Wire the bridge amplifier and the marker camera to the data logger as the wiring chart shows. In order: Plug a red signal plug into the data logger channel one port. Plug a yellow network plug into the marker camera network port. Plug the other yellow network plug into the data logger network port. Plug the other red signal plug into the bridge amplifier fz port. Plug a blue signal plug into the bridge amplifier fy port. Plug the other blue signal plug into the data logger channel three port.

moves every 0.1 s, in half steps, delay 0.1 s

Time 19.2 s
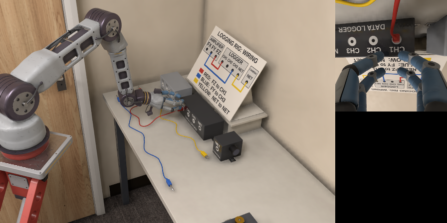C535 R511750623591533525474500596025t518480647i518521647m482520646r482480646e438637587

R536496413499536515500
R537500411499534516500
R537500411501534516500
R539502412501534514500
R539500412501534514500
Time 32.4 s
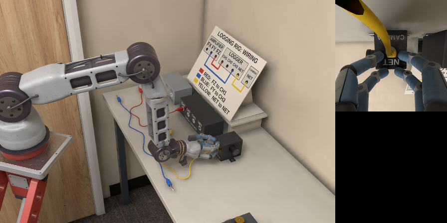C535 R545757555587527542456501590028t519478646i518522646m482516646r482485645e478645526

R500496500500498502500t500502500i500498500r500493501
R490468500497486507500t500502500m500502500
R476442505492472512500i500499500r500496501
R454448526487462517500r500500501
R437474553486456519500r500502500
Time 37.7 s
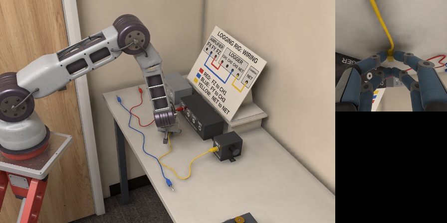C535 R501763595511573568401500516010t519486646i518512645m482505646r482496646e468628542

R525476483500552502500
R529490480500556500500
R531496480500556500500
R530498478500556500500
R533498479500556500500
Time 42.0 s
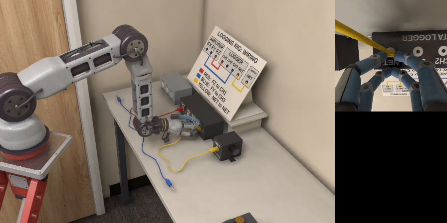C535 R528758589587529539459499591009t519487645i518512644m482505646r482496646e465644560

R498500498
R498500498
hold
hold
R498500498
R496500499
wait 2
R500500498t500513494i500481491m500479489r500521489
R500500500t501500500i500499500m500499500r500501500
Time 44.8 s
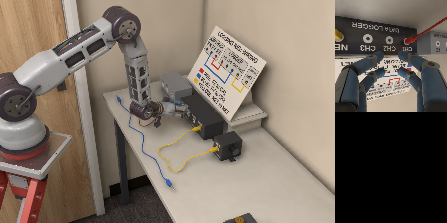C535 R511748612561543566427500568025t518479646i518520647m482520646r482480647e458627561

R445500591489472506500
R446500588489472506500
R444500589489472506500
R445500591491472506500
R445500591491470506500
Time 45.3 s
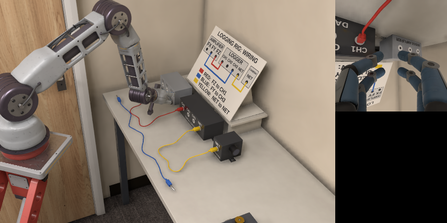C535 R495748636540553575411501546025t518479646i518520647m482520646r482480647e449624571

R444500589489470506500
R444498589489472504500
R445500591488472502500
R445500591488472502500
R443500591490472502500
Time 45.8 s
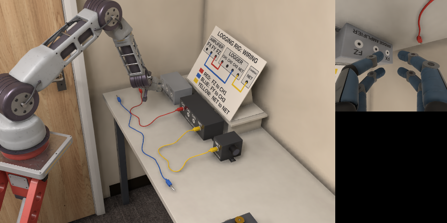C535 R479749661517562577402501521025t518479646i518520647m482520646r482480647e440625580

R444502589490472502500
R448508584488472500500
R455518572488472500500
R473538546490472500500
R488550521490476500500
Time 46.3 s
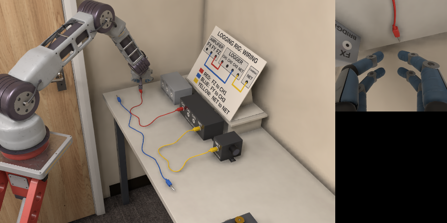C535 R464751684497570571400501495025t518479646i518520647m482520646r482480647e433632590

R497534505494486499500
R500512500
hold
hold
R499518496500484500500
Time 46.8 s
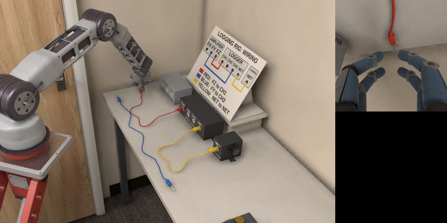C535 R463758686489573567401500484025t518479646i518520647m482520646r482480647e434641592

R498538492500472500500
R500542492500476502500
R497530496500488502500
R500524498500496500500
R500518500
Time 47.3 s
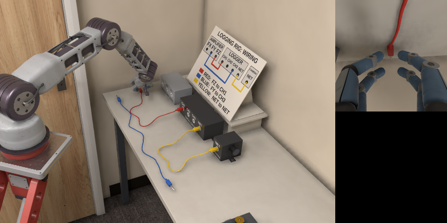C535 R462766685478573565405500468025t518479646i518520647m482520646r482480647e437650591

R500512502
hold
R500500500
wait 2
R500498502
R500496502t500501500i500498500m500499500r500502500
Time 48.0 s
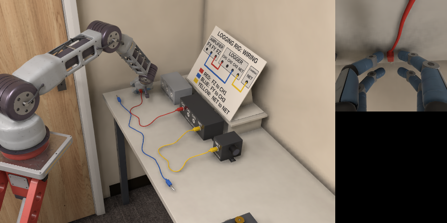C535 R462768685478573565405500468025t518479646i518520647m482520646r482480647e438652592

R500498502t500505500i500495500m500496500r500505500
R498500502i500495500r500505500
Rt500505500i500495500m500496500r500505500
R500500500t500505500i500495500m500496500r500505500
Rt500505500i500495500m500496500r500505500
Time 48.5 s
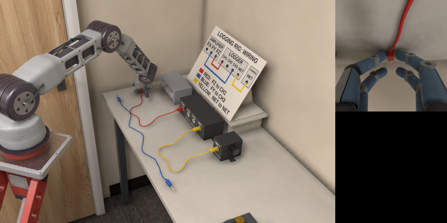C535 R462768685478573565405500468015t518484646i518515647m482516646r482485647e437652592

Rt500502500i500499500m500496500r500505500
Rt500499500m500496500r500505500
Rm500496500r500505500
Rm500496500r500506499
Rm500496500
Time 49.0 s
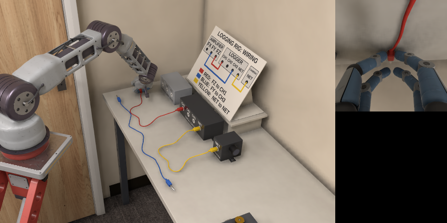C535 R462768685478573565405500468013t518486647i518514647m482511646r482492647e437652592

Rm500495500r500503500
Rm500495500
Rt500509497i500488495m500490495r500510495
Rt500516493i500477489m500480488r500521488
R500496500500502500500t500521490i500470484m500473483r500529482
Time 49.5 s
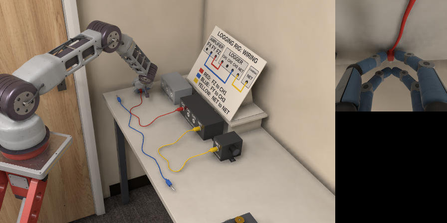C535 R462768685478573565405500468011t518486647i518513647m482507647r482494647e437652592

R502468498500518500500t500520490r500527483
R503442493500536500500r500528483
R510448480500546500500t500520490r500527483
R517474464500550500500
R522490457500550500500
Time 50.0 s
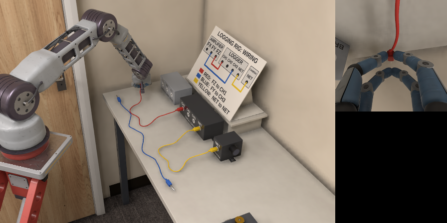C535 R463759684493573568400500490008t518488646i518511646m482506646r482496646e434639591

R522496457500546500500
R522500457500546500500
R520498457500546500500
R520500457500546502500
R524498456500546502500
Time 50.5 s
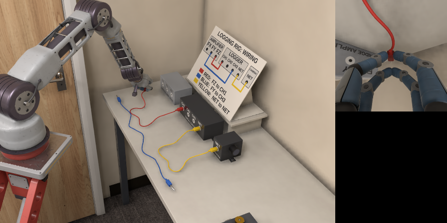C535 R470758672523573565406500533008t518488646i518511646m482506646r482496646e430629590

R525498454500548500500
R527498454500552500500
R527498452500554500500
R530500455498554500500
R535502462498552500500
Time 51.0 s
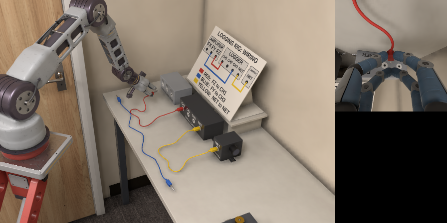C535 R478757659548573549430499571008t518488646i518511646m482506646r482496646e426626591

R542506485500544498500
R546508505500534498500
R540506514500520500500
R529500511
R516498507
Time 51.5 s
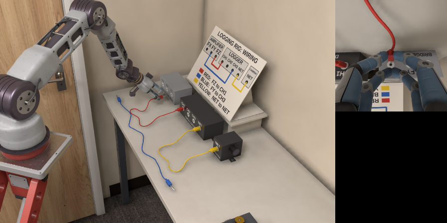C535 R489759655562573528458500591008t518488646i518511646m482506646r482496646e425631594

hold
hold
hold
R502500502t500526486i500465479m500467478r500534476
R507502503502500498500t500527484i500464477m500466475r500535474
R509502504i500463477m500465475
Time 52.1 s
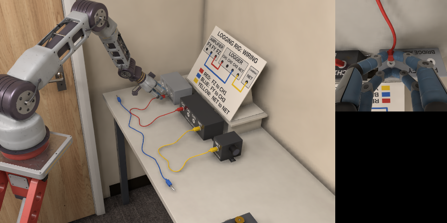C535 R491758656562573528459500591007t518488646i518511646m482506646r482496646e426632594

R509500504r500535474
R509498504502500498500
R509500504503500493500
R509500502507500484500
R504500501511500473500
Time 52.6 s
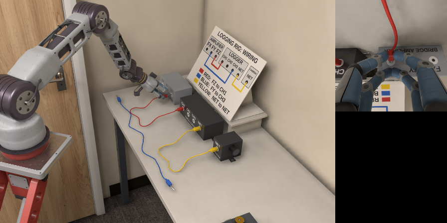C535 R494758657566569530459500591007t518489646i518512646m482506645r482496646e427634594

R500502500514500467500
R500502502515500464500
R500500502517500464500
R502500502517500464500
R504502501512500471500
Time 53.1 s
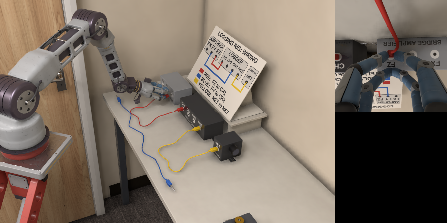C535 R494758657582543538458500591007t519489646i518512646m482506645r482496646e424643598

R509502504508500480500
R513500505
R516498507
R520498508502502498500
R522498510
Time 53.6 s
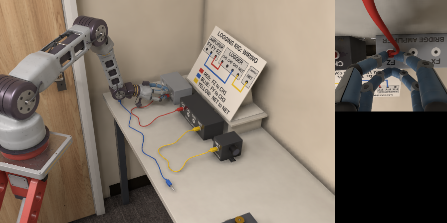C535 R495758658586532540458500591007t519489645i518512646m482506645r482496646e424650600

R525498511
R527498513
R529500512
R522500510
R520498508
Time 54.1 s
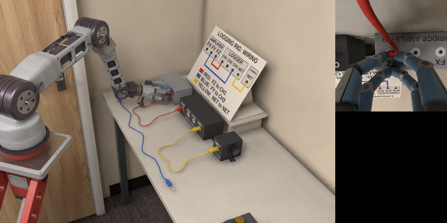C535 R498758659586532539459500591007t519489645i518511646m482506645r482496646e425651600

hold
hold
R511500506
R504500501
R498500498
R493500497
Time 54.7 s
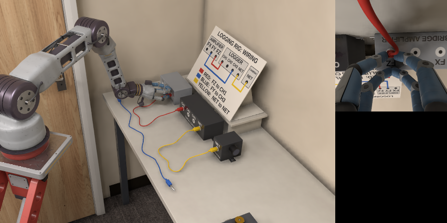C535 R497758659586532539459500591007t519488645i518512646m482506645r482496646e425651600

R495500497
Rt500526486i500462476
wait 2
R498500498t500514494i500479490m500481490r500520489
R500500500t500500499i500499500m500499500r500501500
Rt500500499i500501500m500501500r500499500
Rt500500499
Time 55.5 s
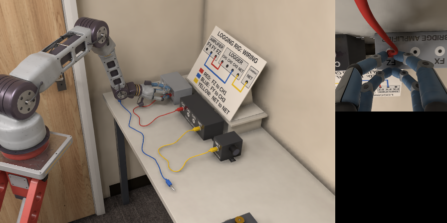C535 R497758659587530539459500591009t518487646i518512646m482507646r482496646e425651600

Rt500500499i500500499m500500499r500500499
Ri500501500
Rt500496500i500504500m500504500r500496500
Rt500491501i500508500m500511500r500489500
Ri500506500r500487500
Rt500496500m500508500
R498496500500496500500t500501500r500494500
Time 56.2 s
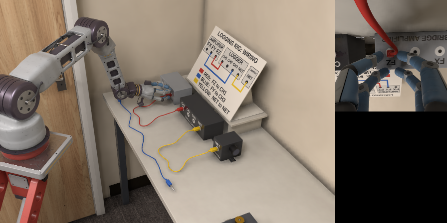C535 R497758659587530539459500591026t518478646i518520646m482516646r482486646e425651600

R491470496497482505500
R480446492494466509500t500502501m500501501
R464448495490456512500
R447472500488452513500
R434488505488452513500
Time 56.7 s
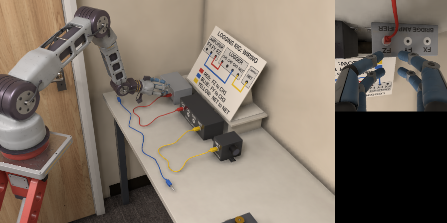C535 R492750658575537555440501580026t518479647i518521647m482520647r482480646e428637594

R428496508488452513500
R427500511486450511500
R427502511486450509500
R425502511485450507500
R423502512483450507500
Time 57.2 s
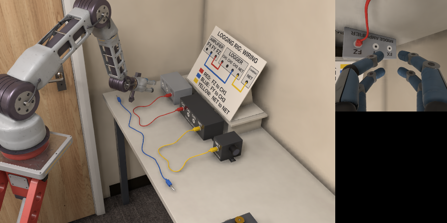C535 R472749661541551576412501547025t518479647i518521647m482520647r482480646e430626589

R423502512483450506500
R423502512482450504500
R423502512482450504500
R423504513482450502500
R427512515484450499500
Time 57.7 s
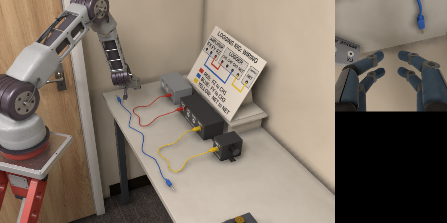C535 R450749664503564577400501503025t518479647i518521647m482520647r482480646e429620586

R437522513484450499500
R463538508485460499500
R484546503489470498500
R496534501494482499500
R500512500
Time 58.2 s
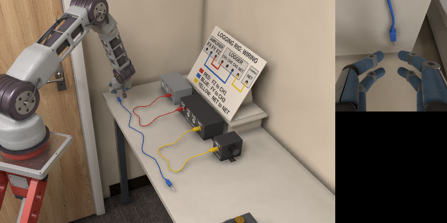C535 R436757666477574563406500465025t518479647i518521647m482520647r482480646e428625590

hold
hold
R497518495500498500500
R496536489500496500500
R498540490
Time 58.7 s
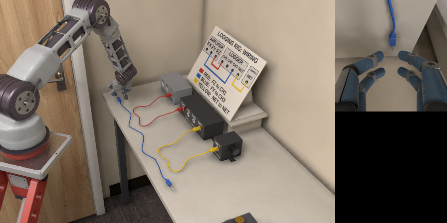C535 R436760665474574562408500462025t518479647i518521647m482520647r482480646e429628590

R499530496
R500524498
R500520500
R500512500
hold
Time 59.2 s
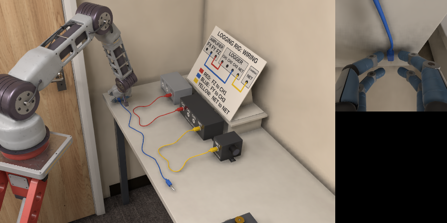C535 R435768664474574562408500461025t518480647i518521646m482520647r482480646e431635592

hold
R501502496
R501498494t500502500i500499501m500498500
Rt500506500i500496501m500494500r500504501
Ri500495500
R500500502t500506500i500494500m500494500r500505501
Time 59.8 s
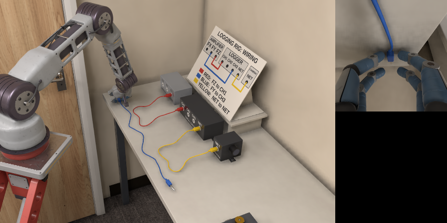C535 R435768663474574561408500461022t518482647i518520647m482518647r482480646e431634592

Rt500506500i500494500m500494500r500506500
Rt500506500i500494500m500494500r500506500
Rt500500499i500499499m500494499r500507499
Rm500494500r500506500
Rt500500499m500495500r500506500
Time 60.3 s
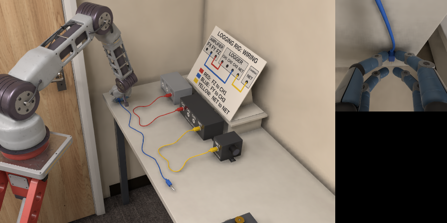C535 R436768663474574561408500461011t518488648i518515648m482509647r482489647e431634592

Rm500496500r500505500
Rt500508497i500488496m500491495r500510495
Rt500515493i500478490m500480488r500520488
Rt500520489i500471484m500473482r500527482
Rt500520490i500472485
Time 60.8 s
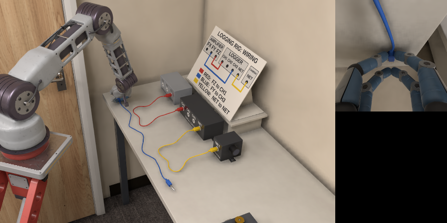C535 R436768663474574561408500461009t518488646i518513646m482505646r482494646e431634592

Rm500474484r500526484
R500494500500502500500
R504468499500520500500
R510442500500538500500
R523448502500550500500
R539472502500554500500
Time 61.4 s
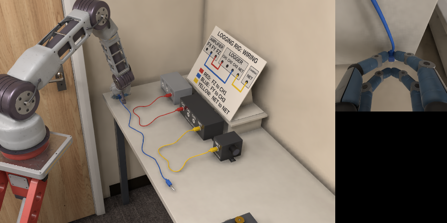C535 R437761664483574565403500474008t518489646i518513646m482504645r482495646e428627591

R551490502500556500500
R557494501500556500500
R555498501500556500500
R556500503500556500500
R558500503500556500500
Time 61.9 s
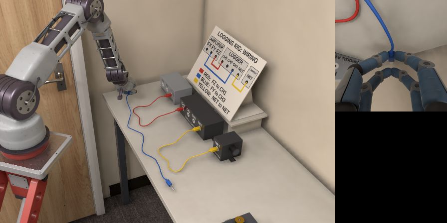C535 R451757664517574565403500525008t518489646i518513646m482504645r482495646e423622591

R560498502500556498500
R556498503500554498500
R552500504500552500500
R554500503500550500500
R552500506500550500500
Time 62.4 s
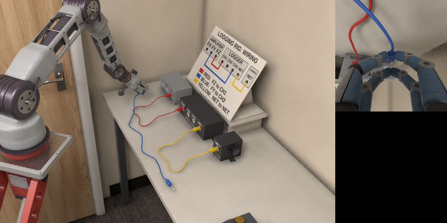C535 R467757664546575549427500569008t518489646i518513646m482504645r482495646e419625594

R553502510500546500500
R554506516500538498500
R548508517500528498500
R536506515500514500500
R524500509
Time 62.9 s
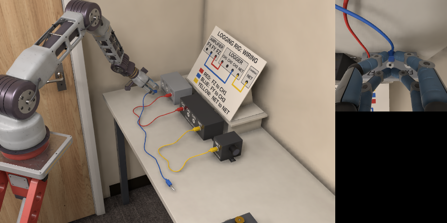C535 R482758667560574528457500590008t518489646i518513646m482504645r482495646e420634598

R511500504500502500500
hold
hold
hold
Rt500523488i500467482m500470480r500530480
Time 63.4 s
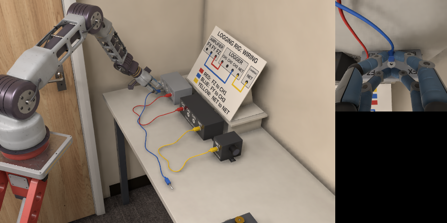C535 R485758668561575527460500591008t518489646i518513646m482504645r482495646e421636598

R504502501502498498500t500525485i500464478m500467476r500533476
R509504502503496495500t500526485i500463477m500466475r500534475
R509504502
R509500502
R511500504
